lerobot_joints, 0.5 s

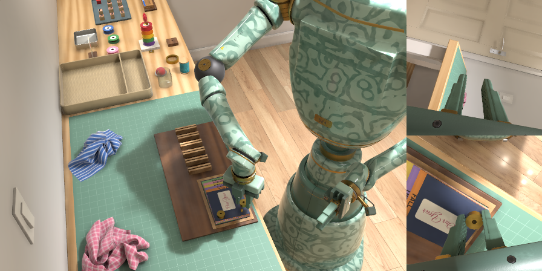R joints 65 17 -94 81 91 -88 -101, 434 -61 63, -2 1 -100, -25 97 1, 24. L joints -26 7 -23 97 -117 -35 46, 344 153 70, 99 1 -10, 10 0 99, 24. Torso joints 412. Base. Camera 1044 448 1125, -48 -53 -70, -70 71 -5
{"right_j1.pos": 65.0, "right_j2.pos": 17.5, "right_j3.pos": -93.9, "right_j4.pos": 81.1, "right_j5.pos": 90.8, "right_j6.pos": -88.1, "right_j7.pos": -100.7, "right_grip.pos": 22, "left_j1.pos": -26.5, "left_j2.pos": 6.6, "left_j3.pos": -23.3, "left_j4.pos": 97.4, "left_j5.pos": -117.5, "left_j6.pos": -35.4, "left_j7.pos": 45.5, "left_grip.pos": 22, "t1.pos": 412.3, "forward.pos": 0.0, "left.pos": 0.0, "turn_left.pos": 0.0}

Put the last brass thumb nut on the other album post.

{"right_j1.pos": 64.4, "right_j2.pos": 15.4, "right_j3.pos": -93.5, "right_j4.pos": 76.2, "right_j5.pos": 90.1, "right_j6.pos": -87.0, "right_j7.pos": -103.6, "right_grip.pos": 14, "left_j1.pos": -26.5, "left_j2.pos": 6.6, "left_j3.pos": -23.3, "left_j4.pos": 97.4, "left_j5.pos": -117.5, "left_j6.pos": -35.4, "left_j7.pos": 45.5, "left_grip.pos": 22, "t1.pos": 412.3, "forward.pos": 0.0, "left.pos": 0.0, "turn_left.pos": 0.0}
